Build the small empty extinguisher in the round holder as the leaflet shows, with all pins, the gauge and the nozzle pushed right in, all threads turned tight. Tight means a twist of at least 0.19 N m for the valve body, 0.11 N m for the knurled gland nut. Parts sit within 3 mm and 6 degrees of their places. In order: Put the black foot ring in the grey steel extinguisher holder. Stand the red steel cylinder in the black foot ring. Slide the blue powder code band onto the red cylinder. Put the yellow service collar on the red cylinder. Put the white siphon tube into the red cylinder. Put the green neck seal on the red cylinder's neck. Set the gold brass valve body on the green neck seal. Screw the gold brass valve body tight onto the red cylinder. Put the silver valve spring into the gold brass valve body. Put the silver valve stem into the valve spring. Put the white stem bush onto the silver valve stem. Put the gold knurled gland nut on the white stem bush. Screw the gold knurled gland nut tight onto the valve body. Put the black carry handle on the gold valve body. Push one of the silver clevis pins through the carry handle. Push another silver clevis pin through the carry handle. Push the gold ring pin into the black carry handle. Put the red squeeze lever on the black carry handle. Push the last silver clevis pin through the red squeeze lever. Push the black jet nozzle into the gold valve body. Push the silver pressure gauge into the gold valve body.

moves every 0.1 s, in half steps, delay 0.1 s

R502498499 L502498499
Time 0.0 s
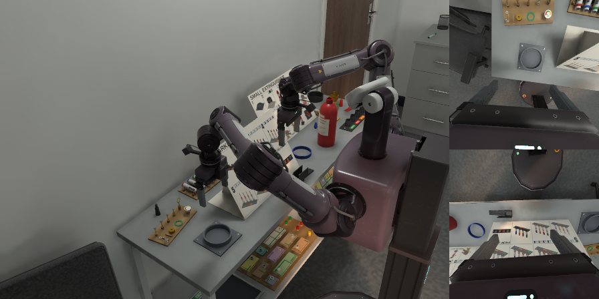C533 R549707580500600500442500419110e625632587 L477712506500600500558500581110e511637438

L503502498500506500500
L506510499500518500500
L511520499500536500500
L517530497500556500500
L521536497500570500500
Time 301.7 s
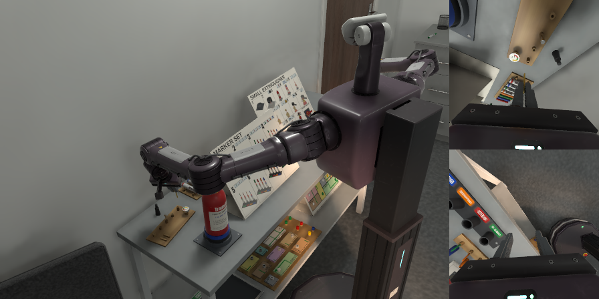C533 R660754684500600500537500407048e685656620 L437740554514585551401509513003e480663464

L508398491532450459500
L504394500533452456500
L499390507533456454500
L495390512532462452500
L491388517532466452500
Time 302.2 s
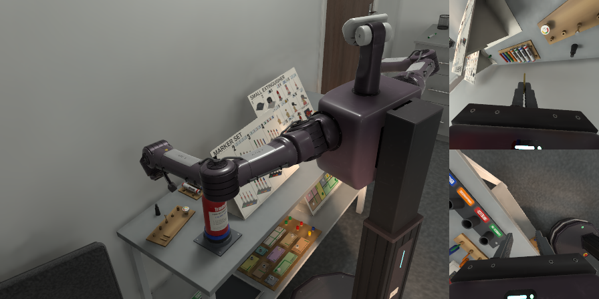C533 R660754684500600500537500407048e685656620 L438714553513562577412544480003e488655450

L484390521534470451500
L480390521533474449500
L473392522531476448500
L468396525529480449500
L464398525526484449500
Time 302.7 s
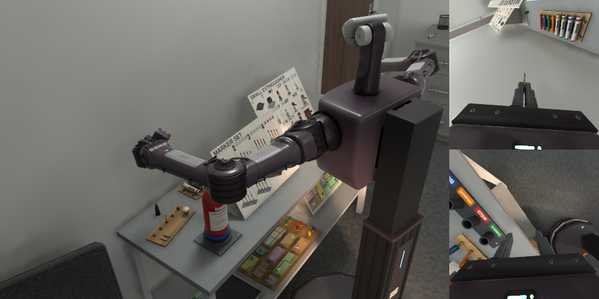C533 R660754684500600500537500407048e685656620 L433684558511529595449584480003e492653445

L461402524524488450500
L458408524524490452500
L462428519520494461500
L474450510513496474500
L485472506507498484500
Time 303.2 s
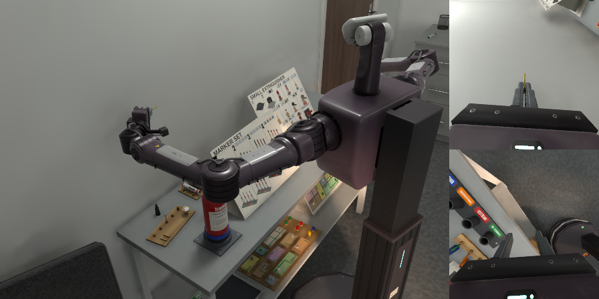C533 R660754684500600500537500407048e685656620 L421658565508501600494600499003e486656452

L496488500
L501496497
hold
hold
hold
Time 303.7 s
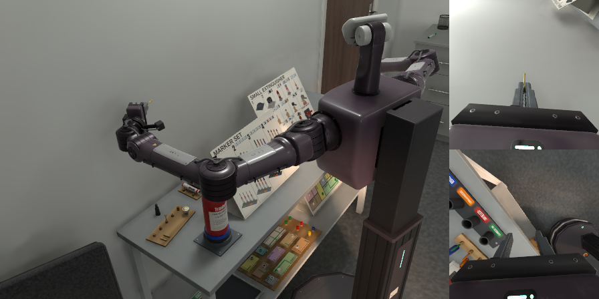C533 R660754684500600500537500407048e685656620 L420656566507499600498600501003e486656452

hold
R503500501 L502500499
R504500500
hold
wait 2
B500497502
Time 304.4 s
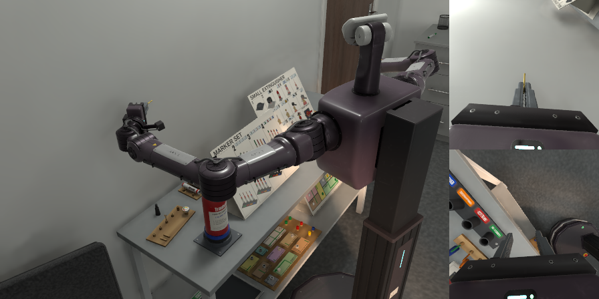C533 R660755684500600500537500407048e685656620 L420656566507499600498600501003e486656453

B498488508
B496475517
B495463525
B495454531
B494447536
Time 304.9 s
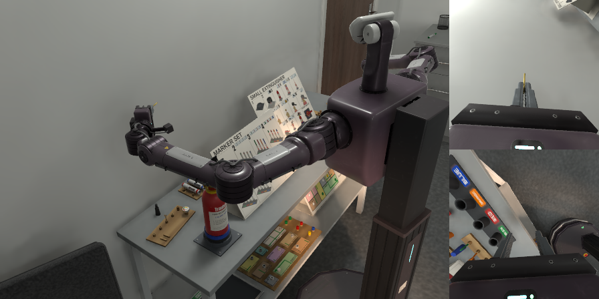C533 R661754693500600500542500409048e688656628 L428656560501499600498600501003e497656452

B493443539
B493443539
B494446537
B495452533
B495460528
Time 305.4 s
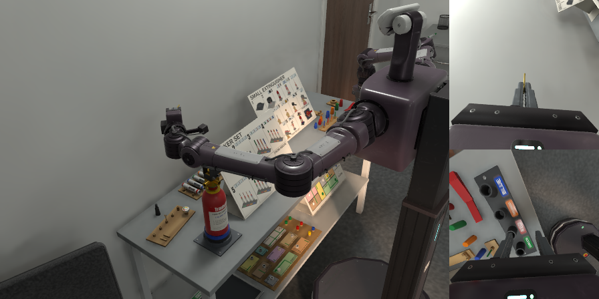C533 R661755717500600500556500417048e697656660 L451656551486499599498600501003e539656454

B496471520
B498483512
B499492505
B496491508
B490480516
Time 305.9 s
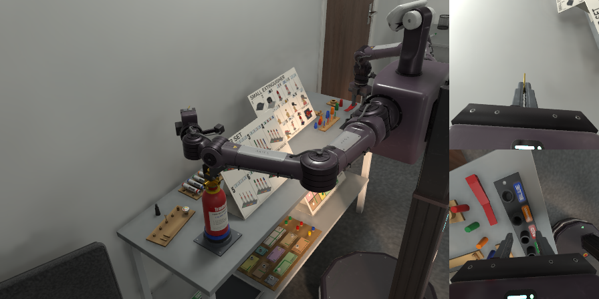C533 R659754724501600500560500420048e699656669 L457657547481499598498600501003e551657455

B485466527
B481455534
B479448539
B477444541
B478445542
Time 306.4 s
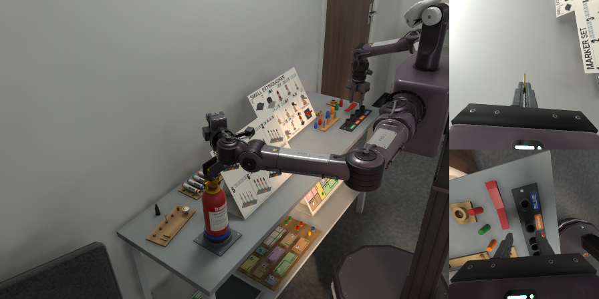C533 R660755737500600500570500428048e706656688 L483655536468499595497600500003e587656456

B479448541
B482455536
B485463529
B489474520
B494487510
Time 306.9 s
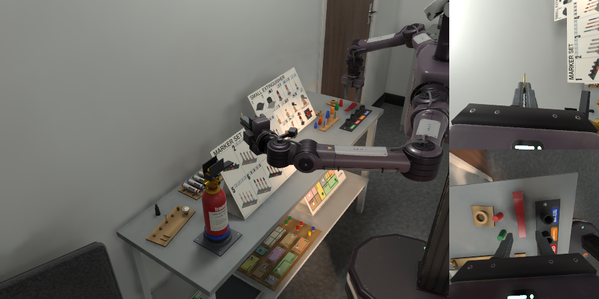C533 R656755749500600500578500437048e708656704 L505655529457499590498600500003e616657461

R497496495
hold
hold
hold
hold
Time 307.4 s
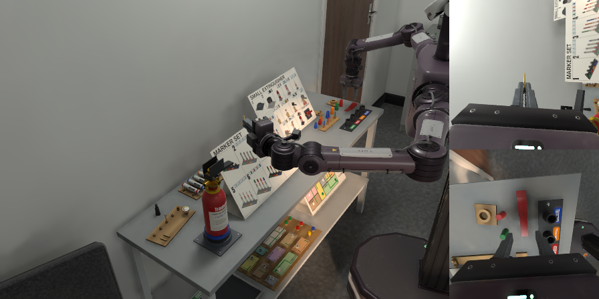C533 R655754749500600500578500438048e708656707 L506656527456499590498600500003e620656462

hold
hold
hold
hold
L502500496
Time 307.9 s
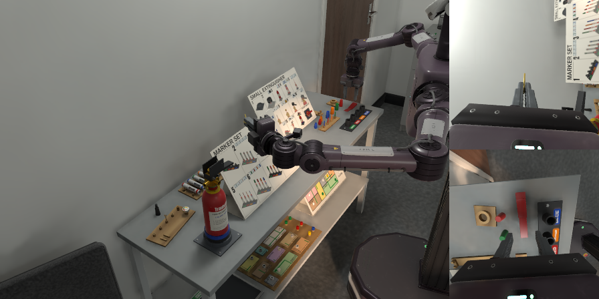C533 R656755750500600500578500438048e709656707 L507656527456499590498600500003e620656462

L506502490500494500500
L506508478500486500500
L507524464500476500500
L507540455500468500500
L502552455501466502500
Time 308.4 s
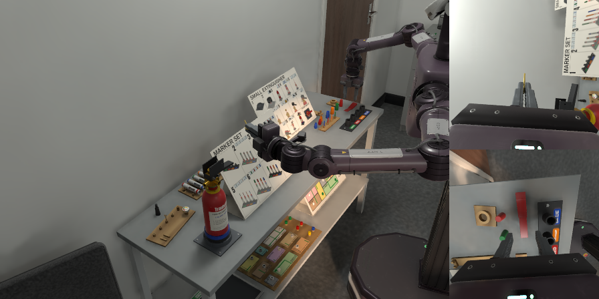C533 R656755750500600500578500438048e709656707 L508661520442499581498600499003e629654459

L495564459501466502500
L487570468500466500500
L482572476500466500500
L479572482500466500500
L475568489500464500500
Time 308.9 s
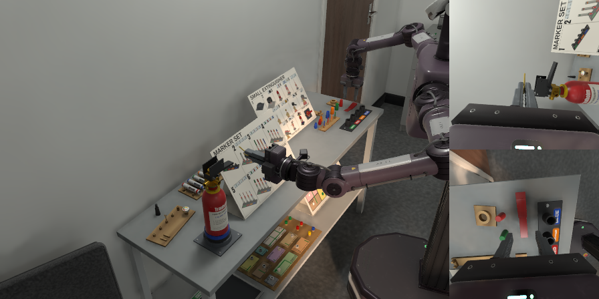C533 R656755750500600500578500438048e709656707 L504680512419499558498600499003e631653458

L469560497500464500500
L466548505500466500500
L472530507500474500500
L482514508500482500500
L490506506500490500500
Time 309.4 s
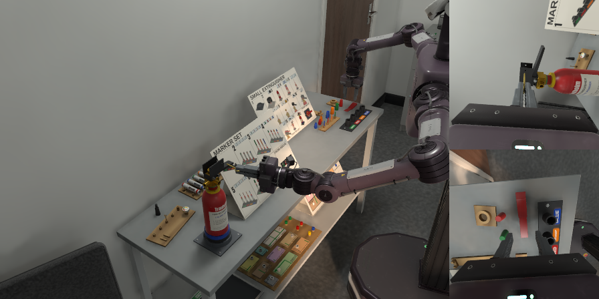C533 R656755750500600500578500438048e709656707 L496692513406499535498600498003e623658461

L497500502500496500500
hold
hold
hold
L499498503
L498498505501498502500
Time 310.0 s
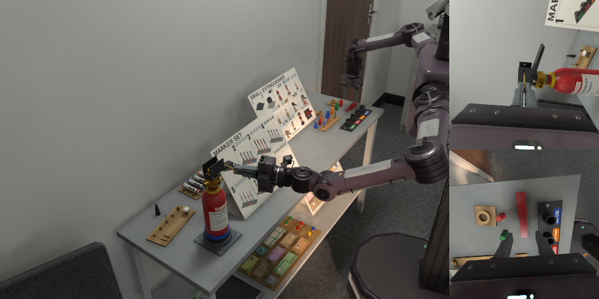C533 R656755750500600500578500438048e709656707 L495692514406499533498600498003e621658462

L497498506
L497498506500498500500
L498496504
L498498504
L498498504
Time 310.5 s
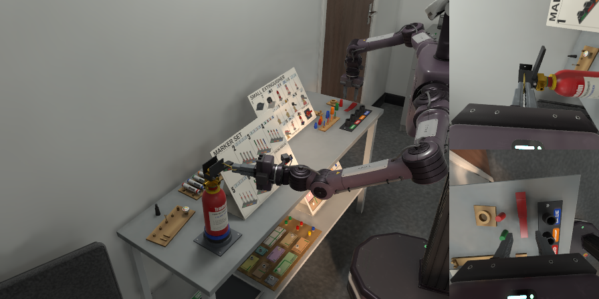C533 R656755750500600500578500438048e709656707 L493692515405499532498600498003e620659462

L496498505
hold
L500498500
L502498499
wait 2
L498498501
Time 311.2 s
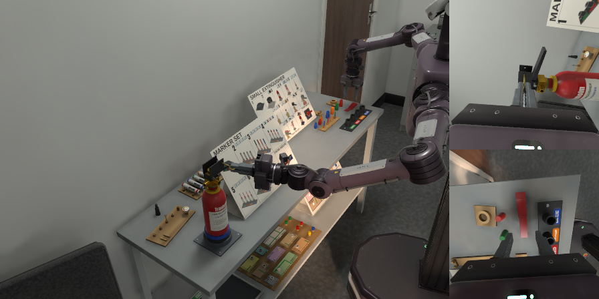C533 R656755750500600500578500438048e709656707 L492692516405499532498600498003e619659463

L494498506
L490498510
L486498512
L485498513
L485498513
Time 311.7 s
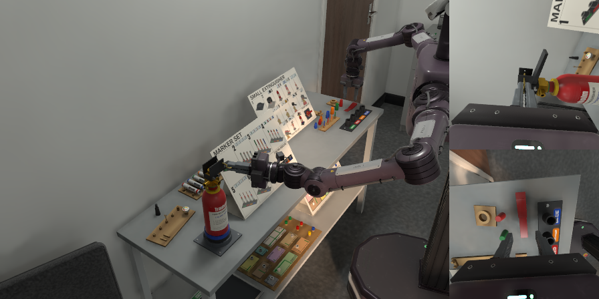C533 R656755750500600500578500438048e709656707 L489692519405499532498600498003e616661465

L486498512
L491498508
L497500506
L499500503
hold
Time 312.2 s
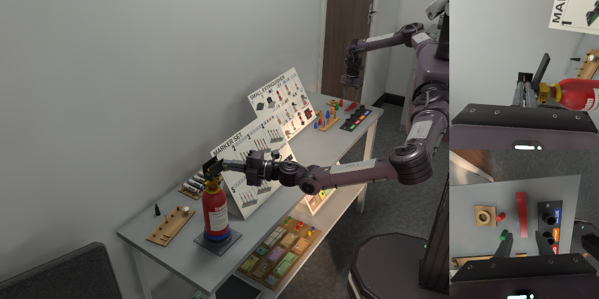C533 R656755750500600500578500438048e709656707 L486692521405499531498600499003e613662466

hold
L502498499
hold
hold
R502498499500500500490 L502498499500500500529
hold
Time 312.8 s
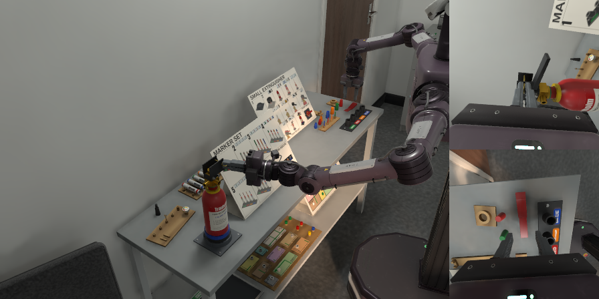C533 R656755750500600500578500438048e709656707 L486692522405499531498600498003e613662466

hold
hold
hold
hold
hold
R502502499 L507500496
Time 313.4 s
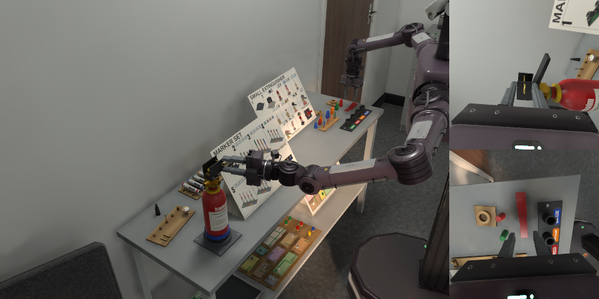C533 R656755750500600500578500438038e709656707 L486692522405499532498600498032e613662466

R503510501 L515500494
R504520502 L526500490
R503530505 L540500489
R503534505 L553508493
R505530504 L563522506
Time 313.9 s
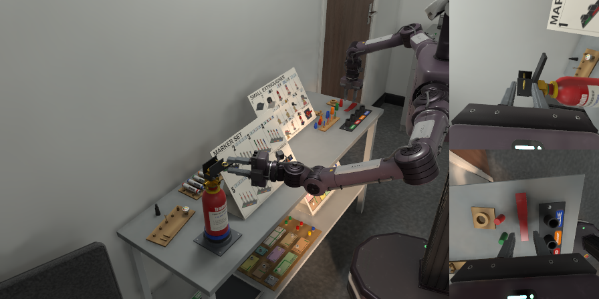C533 R656760751500600500578500438038e706658707 L493692520405499531498600498032e619660463

R504518502 L569536521
R503508501 L575548531
R502502499 L577554539
R502500499 L578556541
L577554539
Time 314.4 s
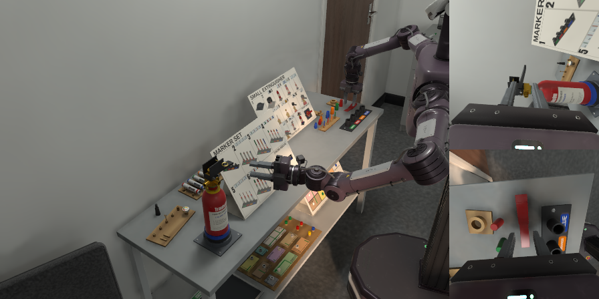C533 R656764752500600500578500438038e704659707 L512704528405499531498600498032e620661462

L574552537
L558542529
L539528520
L522514511
hold
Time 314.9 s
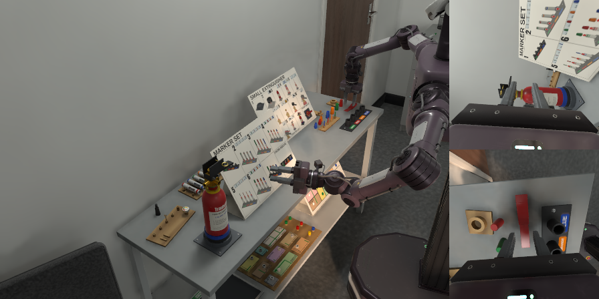C533 R656764752500600500578500438038e704659707 L527716536405499531498600498032e616666465

L502500499
hold
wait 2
R501504497
R500512496
R500522496
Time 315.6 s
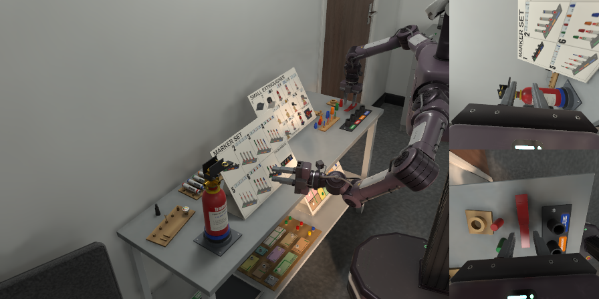C533 R656765752500600500578500438038e704659707 L528716537405499532498600498032e616666465

R500528496
R500528496
R501520497
R502512499
R502506499
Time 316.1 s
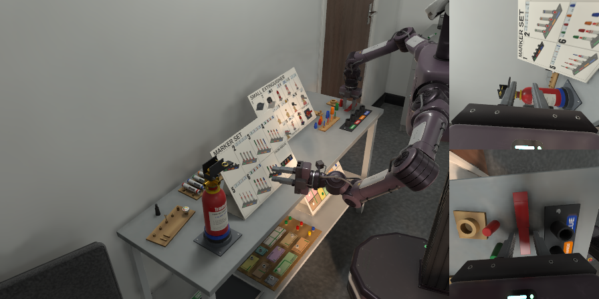C533 R656772751500600500578500438038e701662707 L528716537405499532498600498032e616666465

hold
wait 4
R501498497
hold
R501496497
hold
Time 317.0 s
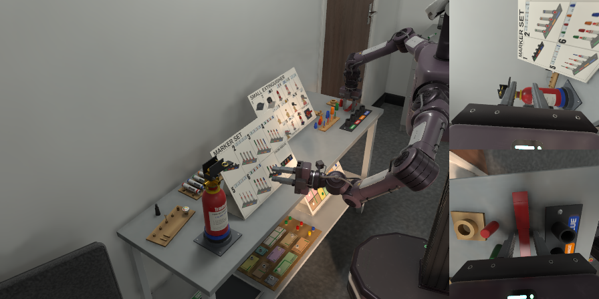C533 R656773751500600500578500438038e701662707 L528716537405499532498600498032e616666465

hold
R502498499501500502462
hold
hold
R501498497
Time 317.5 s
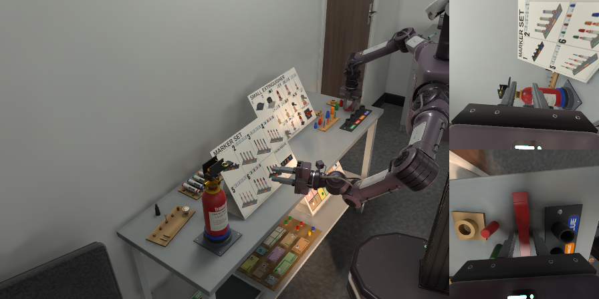C533 R656772751500600500578501438029e702662707 L528716537405499532498600498032e616666465

hold
hold
hold
R502492499
R502482499
R501464497
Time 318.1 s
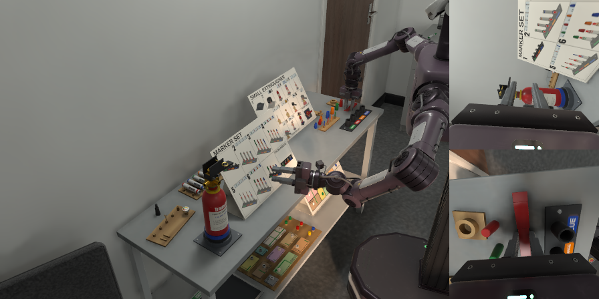C533 R656771751499600500578501438021e703661707 L528716537405499532498600498032e616666465

R500448496500498500500
R490442490500490500500
R481446483499480498500
R470456476499470498500
R461468467500462500500e483484503 Le498504501
